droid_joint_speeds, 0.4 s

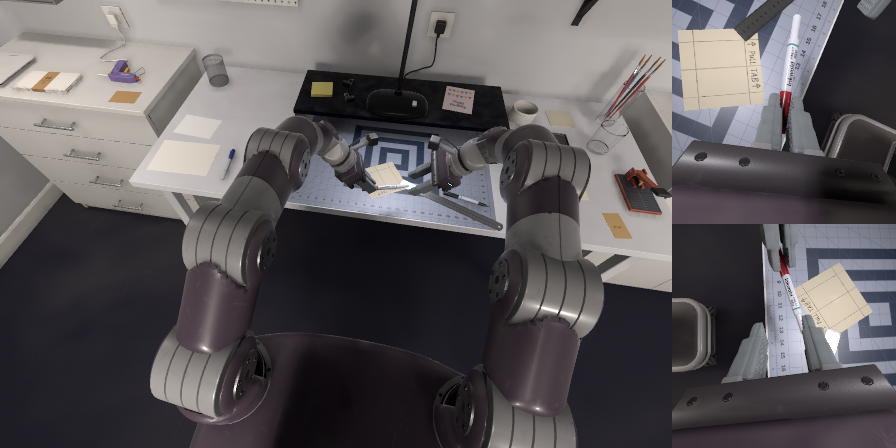R joints 5 56 12 61 -132 -58 -133, 606 -100 137, 10 62 -78, 98 9 19, 40. L joints -5 55 27 49 -132 -48 -103, 612 16 95, 14 -57 -81, -97 -25 1, 12. Torso joints 662. Camera 14 12 786, 55 9 -83, 17 -99 0

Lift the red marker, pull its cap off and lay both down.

[-0.05, 0.18, -0.11, -0.22, -0.11, -0.13, 0.04, 0.57, -0.04, 0.13, -0.11, -0.12, -0.10, -0.15, 0.02, 1.00, 0.000]
